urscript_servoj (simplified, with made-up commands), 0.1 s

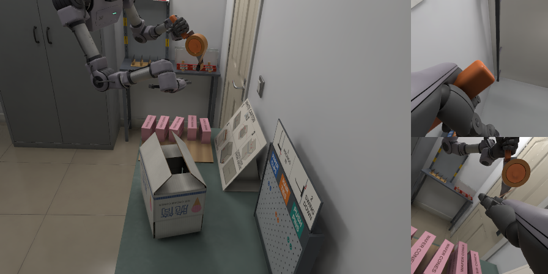R joints 24 7 93 70 -107 -69, 490 -128 1133, -3 37 -93, -9 92 37, 29, tips 56 104 74, 30 143 97, 5 153 102, -20 145 97, -44 122 85. L joints -5 36 132 137 -35 -25, 380 100 1397, -7 -100 1, -70 4 -71, 6, tips 15 -10 124, 20 -33 78, 5 -30 77, -10 -25 73, -24 -26 78. Torso joints 694. Base. Camera 981 -1434 1803, -20 82 -53, 95 29 8
right: servoj([0.4152, 0.1222, 1.6152, 1.2280, -1.8711, -1.2111])
right: rq_move(178)
right: set_thumb([0.056, 0.104, 0.074])
right: set_index([0.030, 0.143, 0.097])
right: set_middle([0.005, 0.153, 0.102])
right: set_ring([-0.020, 0.145, 0.097])
right: set_little([-0.044, 0.122, 0.085])
left: servoj([-0.0855, 0.6266, 2.3112, 2.3868, -0.6042, -0.4405])
left: rq_move(239)
left: set_thumb([0.015, -0.010, 0.124])
left: set_index([0.020, -0.033, 0.078])
left: set_middle([0.005, -0.030, 0.077])
left: set_ring([-0.010, -0.025, 0.073])
left: set_little([-0.024, -0.026, 0.078])
set_torso([0.694])
set_base([0.000, 0.000, 0.0000])

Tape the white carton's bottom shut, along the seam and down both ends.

right: servoj([0.4155, 0.1222, 1.6141, 1.2273, -1.8724, -1.2115])
right: set_little([-0.045, 0.122, 0.085])
left: servoj([-0.0818, 0.6302, 2.3133, 2.3814, -0.6061, -0.4444])
left: rq_move(238)
left: set_index([0.020, -0.033, 0.074])
left: set_middle([0.005, -0.030, 0.070])
left: set_ring([-0.010, -0.026, 0.068])
set_base([0.014, -0.020, -0.1220])
